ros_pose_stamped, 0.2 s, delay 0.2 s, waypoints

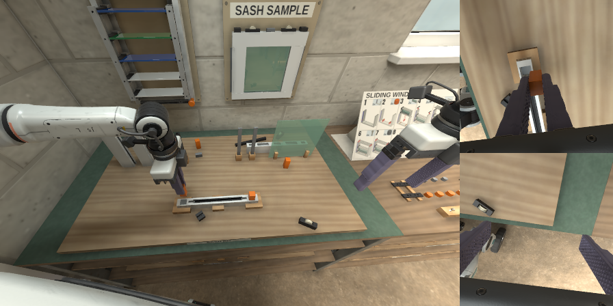R 440 -329 231, 0 0 -100, 24 -97 0, 128. L 403 220 116, 1 0 -100, 98 21 1, 18. Base. Head 10 46. Camera 149 14 570, 69 12 -72, 18 -98 0
right_pose: {position: {x: 0.4404, y: -0.3292, z: 0.2307}, orientation: {x: -0.992, y: -0.123, z: -0.002, w: 0.000}}
right_gripper: {position: 0.1280}
left_pose: {position: {x: 0.4027, y: 0.2201, z: 0.1161}, orientation: {x: 0.629, y: 0.778, z: 0.003, w: 0.004}}
left_gripper: {position: 0.0177}
base: {forward: 0.0000, left: 0.0000, turn_left: 0.000}
head: {pan: 0.176, tilt: 0.800}

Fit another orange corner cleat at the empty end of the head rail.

right_pose: {position: {x: 0.4410, y: -0.3293, z: 0.2303}, orientation: {x: -0.992, y: -0.124, z: 0.001, w: 0.002}}
left_pose: {position: {x: 0.3858, y: 0.2199, z: 0.1036}, orientation: {x: 0.618, y: 0.786, z: 0.002, w: -0.002}}
left_gripper: {position: 0.0000}
head: {pan: 0.174, tilt: 0.798}
